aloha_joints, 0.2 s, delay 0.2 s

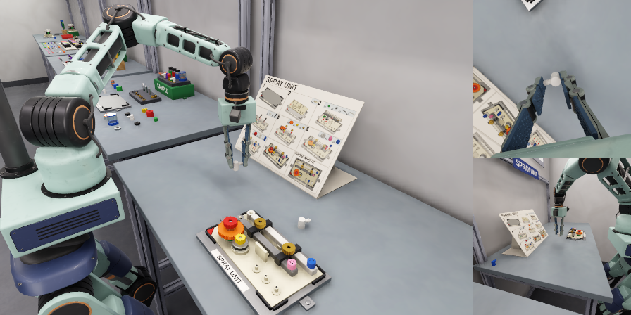R joints -52 63 -87 118 67 75 49, 444 -57 101, 1 0 -100, -93 36 0, 29. Torso joints 379. Base. Camera 15 -713 525, 48 74 -47, 84 -55 -1
[-0.902, 1.095, -1.519, 2.054, 1.167, 1.312, 0.853, 0.21, 0.379, 0.000, 0.000, 0.000]

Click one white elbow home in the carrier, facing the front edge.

[-0.753, 1.167, -1.582, 2.117, 1.217, 1.372, 1.274, 0.00, 0.380, 0.000, 0.000, 0.000]
